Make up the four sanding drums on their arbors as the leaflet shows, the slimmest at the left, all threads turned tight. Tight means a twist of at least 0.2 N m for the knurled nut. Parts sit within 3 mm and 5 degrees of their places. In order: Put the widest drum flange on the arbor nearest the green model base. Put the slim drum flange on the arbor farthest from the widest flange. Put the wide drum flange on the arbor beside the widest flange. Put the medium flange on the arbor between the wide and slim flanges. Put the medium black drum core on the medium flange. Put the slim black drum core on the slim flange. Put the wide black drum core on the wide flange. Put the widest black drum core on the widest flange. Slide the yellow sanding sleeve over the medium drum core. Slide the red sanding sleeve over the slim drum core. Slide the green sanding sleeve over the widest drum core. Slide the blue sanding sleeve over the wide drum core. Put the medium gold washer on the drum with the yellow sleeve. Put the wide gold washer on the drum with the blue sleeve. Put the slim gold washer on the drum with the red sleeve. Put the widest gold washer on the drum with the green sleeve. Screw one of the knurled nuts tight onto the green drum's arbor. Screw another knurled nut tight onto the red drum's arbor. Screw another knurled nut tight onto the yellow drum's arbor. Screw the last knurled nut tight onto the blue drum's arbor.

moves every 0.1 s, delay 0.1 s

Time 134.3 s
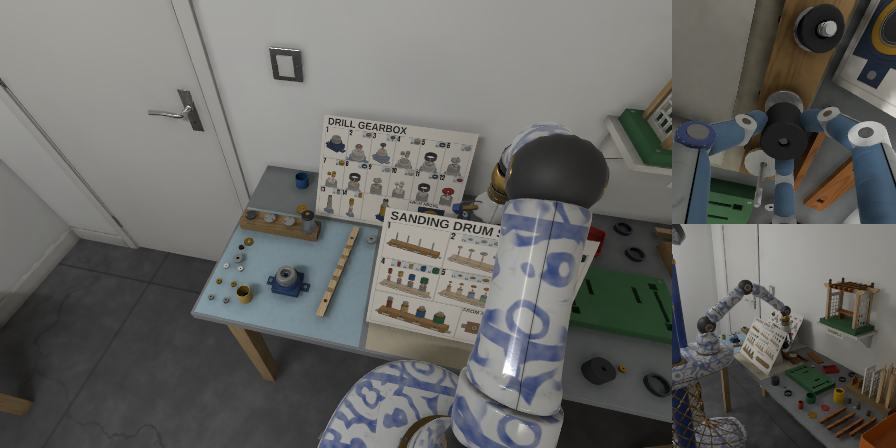C552 R594675379500600500540500592033t500476646i522512646m479513646e563566319

R500511500t500512495i484491492m514492493
R500506499i485491493m513493494
hold
Rt500513495i484490492m515491493
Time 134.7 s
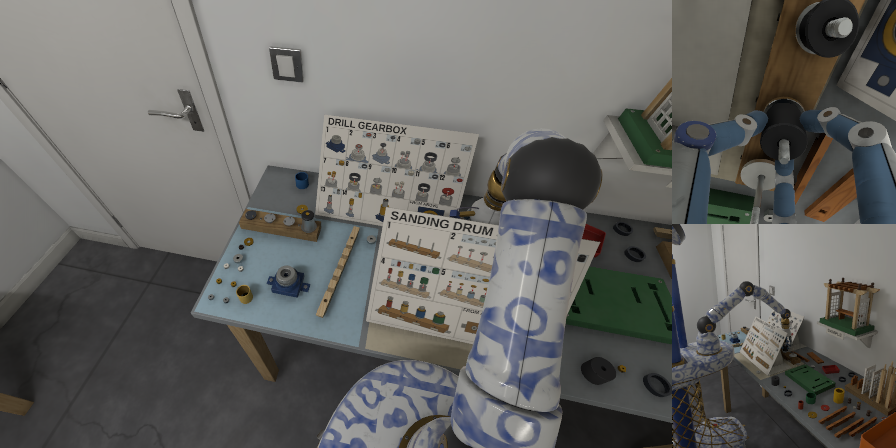C552 R594678379500600500540500592033t500476646i521512646m479513646e564568320

Rt500514494i482489491m517490491
Rt500512495i485491493m514492493
Rt500504499i495497498m505497498
Rt500499500i501500500m499500500
Rt500498500i501500500m499501500
Rt500498500i501501500m499501500
Rt500498500i502501500m498501500
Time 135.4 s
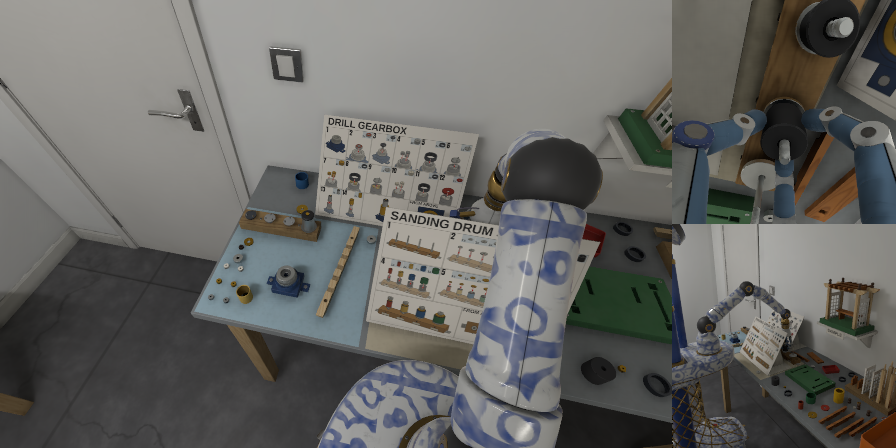C552 R594678378500600500540500592037t500474646i523513647m477514646e564568320

Rt500495500i505503500m495503500
Rt500489500i510506500m490505500
Rt500490500
Rt500493500
